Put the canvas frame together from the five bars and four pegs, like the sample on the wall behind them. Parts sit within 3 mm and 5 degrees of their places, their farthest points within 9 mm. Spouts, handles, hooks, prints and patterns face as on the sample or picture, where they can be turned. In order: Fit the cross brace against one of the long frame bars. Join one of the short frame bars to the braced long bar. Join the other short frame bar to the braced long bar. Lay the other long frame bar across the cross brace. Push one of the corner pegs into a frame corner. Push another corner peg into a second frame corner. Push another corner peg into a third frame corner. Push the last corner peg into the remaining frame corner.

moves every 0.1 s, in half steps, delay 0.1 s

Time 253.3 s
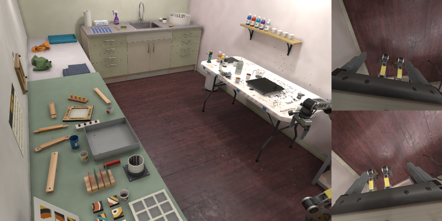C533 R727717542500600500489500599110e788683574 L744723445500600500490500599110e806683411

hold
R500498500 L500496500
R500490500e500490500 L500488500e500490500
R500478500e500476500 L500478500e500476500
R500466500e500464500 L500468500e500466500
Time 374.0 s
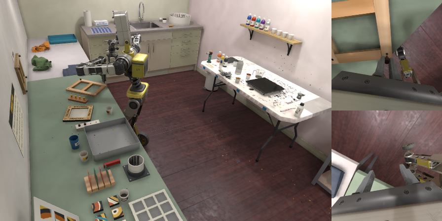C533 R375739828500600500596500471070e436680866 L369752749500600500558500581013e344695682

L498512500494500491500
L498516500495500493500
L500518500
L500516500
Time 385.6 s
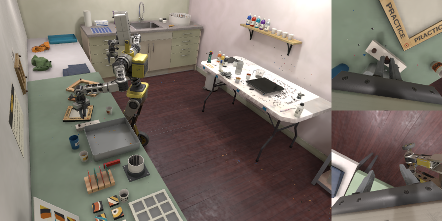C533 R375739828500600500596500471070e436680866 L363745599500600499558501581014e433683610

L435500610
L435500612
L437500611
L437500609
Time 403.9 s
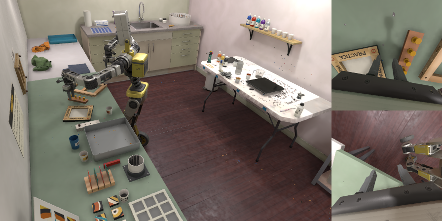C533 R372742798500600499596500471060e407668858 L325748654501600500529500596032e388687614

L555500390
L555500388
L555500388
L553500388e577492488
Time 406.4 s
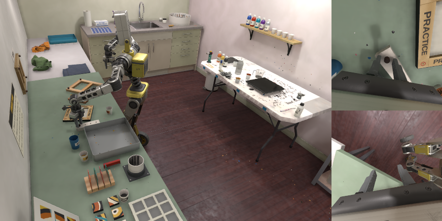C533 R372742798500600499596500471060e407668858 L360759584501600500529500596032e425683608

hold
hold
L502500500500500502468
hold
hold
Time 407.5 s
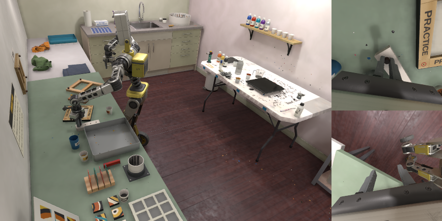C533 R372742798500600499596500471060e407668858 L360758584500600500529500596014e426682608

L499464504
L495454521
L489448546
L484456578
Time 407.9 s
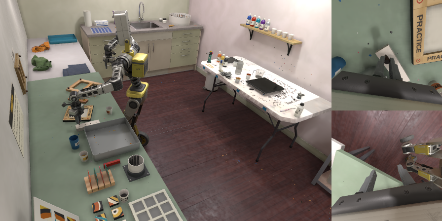C533 R372742798500600499596500471060e407668858 L360750587499600500528501596014e428681609

L478472603
L476488613e488506498
L474498618
L475500620
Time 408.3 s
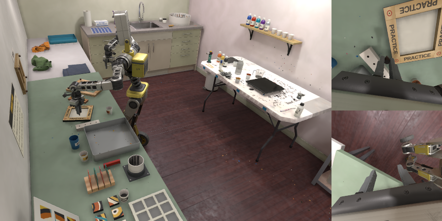C533 R372742798500600499596500471060e407668858 L355744609500600499528501596014e426682608

L477500621
L479500621
L483502618502500500500
L487502620
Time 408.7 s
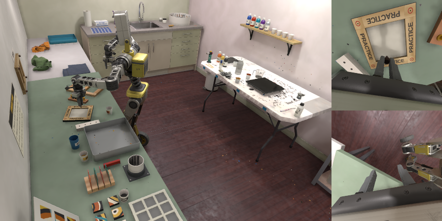C533 R372742798500600499596500471060e407668858 L350744635500600499529501596014e415682608

L489500621
L493500621
L499500620
L505500621e402512530
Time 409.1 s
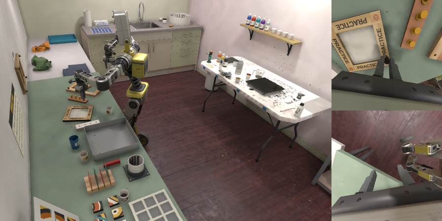C533 R372742798500600499596500471060e407668858 L348745662500600499529501596014e396686611

L512500622
L519500618
L526504613
L524518597
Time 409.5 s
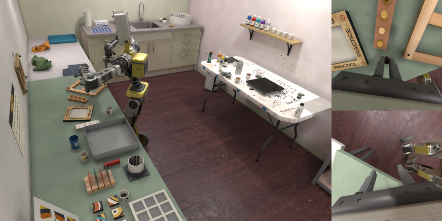C533 R372742798500600499596500471060e407668858 L351745688500600499529501596014e374689622

L521532578e436518555
L512532549502500500500
L506524525
L504514510
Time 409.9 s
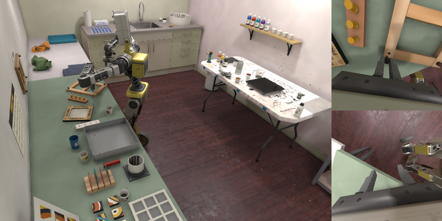C533 R372742798500600499596500471060e407668858 L355750702500600500529500596014e364692631

hold
hold
hold
hold
L500506500499500494500
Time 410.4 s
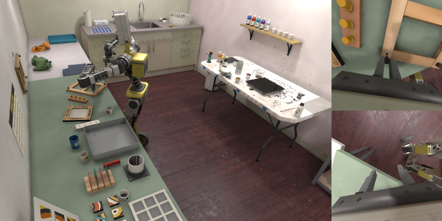C533 R372742798500600499596500471060e407668858 L355752703500600500529500596014e364693631

L498514500496500490500
L498520500497500492500
L500520500
L500516500
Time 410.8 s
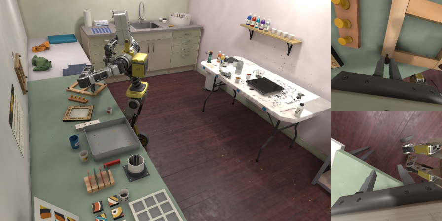C533 R372742798500600499596500471060e407668858 L355755703505600498529500596014e363694633

L500512500
L500510500
L500508500
hold
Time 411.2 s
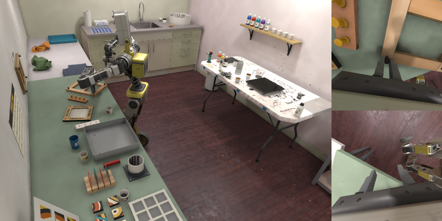C533 R372742798500600499596500471060e407668858 L355757703505600499529500596014e363695633

hold
L500500500
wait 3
L500500500500500500510
hold
hold
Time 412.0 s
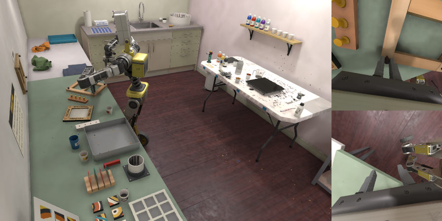C533 R372742798500600499596500471060e407668858 L355757703505600499529500596024e363695633

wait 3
L500500498
L500492498500500502500
L500482500501500504500
L500480500503500506500
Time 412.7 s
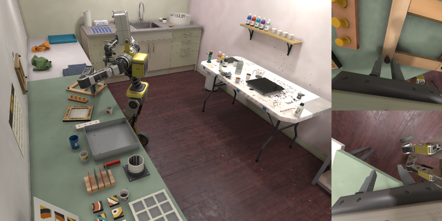C533 R372742798500600499596500471060e407668858 L355755703503600499529500596024e364694632

L500484500503500506500
L500490500501500504500
hold
hold
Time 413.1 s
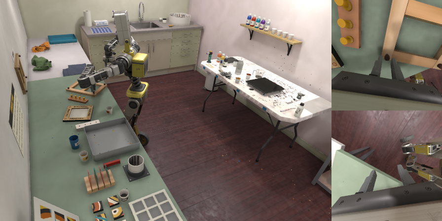C533 R372742798500600499596500471060e407668858 L355753703500600500529500596024e364693631

hold
L500500500500500500476
hold
hold
hold
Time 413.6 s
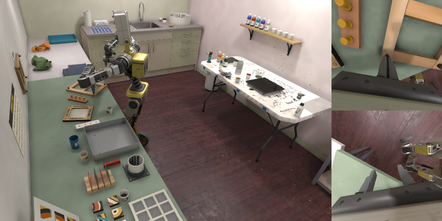C533 R372742798500600499596500471060e407668858 L355753703500600500529500596000e364693631

L500502500
hold
L500504500
L500506500
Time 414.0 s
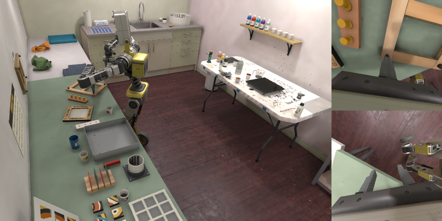C533 R372742798500600499596500471060e407668858 L355753703500600500529500596000e364694631

L500508500
L502512500
L502514498
L502520498500500498500
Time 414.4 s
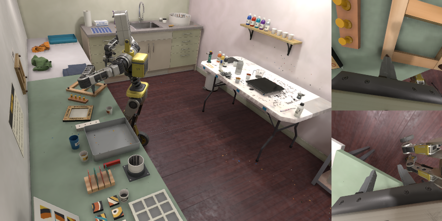C533 R372742798499600499596500471060e407668858 L355755703500600500529500596000e364694631

L502524498
L502526498
L502528498
L504528497497500496500
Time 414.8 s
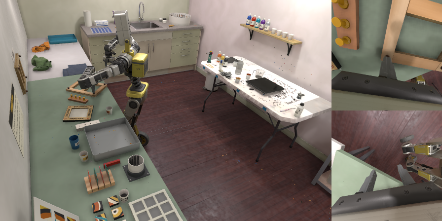C533 R372742798499600499596500471060e407668858 L355757703500600500529500596000e365695631

L503526495
L503526495
L505530495
hold
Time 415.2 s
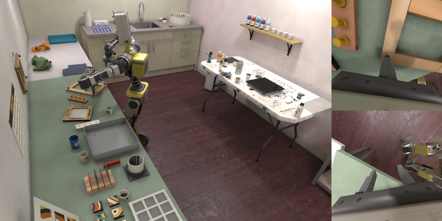C533 R373742798499600499596500471060e407668858 L355758703500600500529500596000e365696632

L503526495
L504520497499500496500
L502514498500500498500
L500508498500500500500
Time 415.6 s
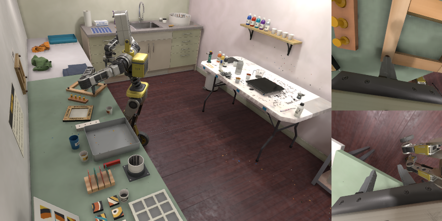C533 R372742798500600499596500471060e407668858 L355758703501600500529500596000e365696632

L500504500
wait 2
L500496500500500500540
L500486500500500500540
L498472500500500500540
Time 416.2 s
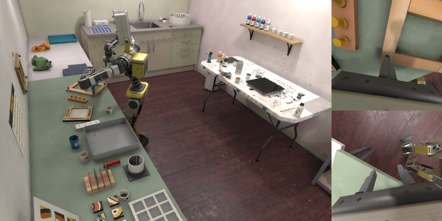C533 R372742798500600499596500471060e407668858 L355758703500600500529500596016e364696632

L500464500500500500529
L500452500
L500442500
L500438500e496468501
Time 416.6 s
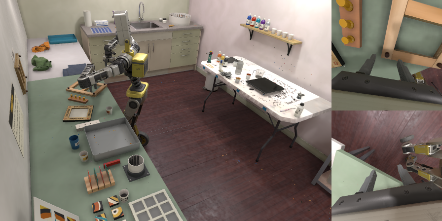C533 R372742798500600499596500471060e407668858 L355749703500600500529500596060e364692631

L500442500e497466496
L500458500e498478500
L500474500
hold
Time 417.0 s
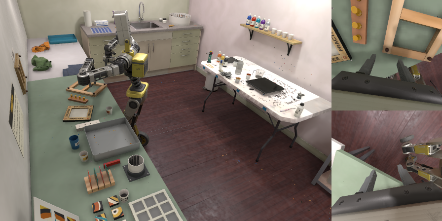C533 R372742798500600499596500471060e407668858 L355738703500600500529500596060e364686631

L500498500
hold
hold
hold
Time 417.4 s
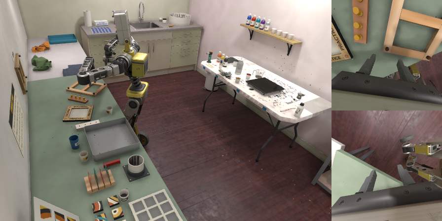C533 R372742798500600499596500471060e407668858 L355737703500600500529500596060e364686631

hold
hold
hold
hold
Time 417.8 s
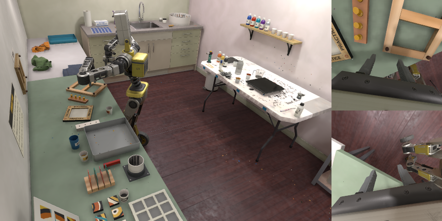C533 R372742798500600499596500471060e407668858 L355737703500600500529500596060e364686631

hold
hold
hold
hold
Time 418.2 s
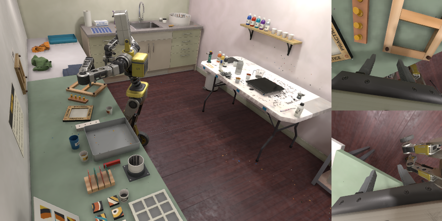C533 R372742798500600499596500471060e407668858 L355737703500600500529500596060e364686631

done
